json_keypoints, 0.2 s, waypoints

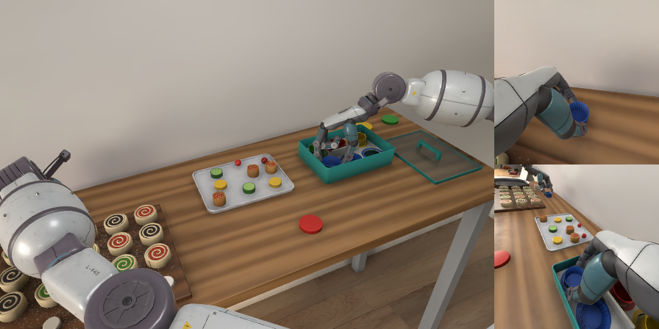R 790 -83 52, -26 31 -92, 77 64 0, 32, tips 21 21 153, 21 93 155, 9 54 85. L 1011 632 36, 17 -37 -91, -91 -42 1, 31, tips 22 -21 153, 22 -93 155, 9 -54 86. Camera 103 528 676, 73 -36 -58, -47 -88 -5
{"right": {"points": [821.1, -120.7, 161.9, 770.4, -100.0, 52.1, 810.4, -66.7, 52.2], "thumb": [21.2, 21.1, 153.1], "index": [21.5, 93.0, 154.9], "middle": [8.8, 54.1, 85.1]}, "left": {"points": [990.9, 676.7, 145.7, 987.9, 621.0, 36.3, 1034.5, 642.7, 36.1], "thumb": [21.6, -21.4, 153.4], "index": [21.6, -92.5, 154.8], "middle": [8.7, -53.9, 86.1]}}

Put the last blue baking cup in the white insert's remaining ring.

{"right": {"points": [820.3, -121.0, 162.3, 774.9, -95.8, 52.5, 804.2, -71.4, 52.6], "thumb": [21.7, 24.7, 152.3], "index": [22.6, 88.1, 154.0], "middle": [8.7, 54.1, 85.8]}, "left": {"points": [989.9, 677.0, 145.1, 994.5, 624.3, 35.9, 1027.4, 639.7, 35.9], "thumb": [21.7, -26.1, 153.2], "index": [22.3, -89.2, 154.8], "middle": [8.7, -54.8, 84.6]}}
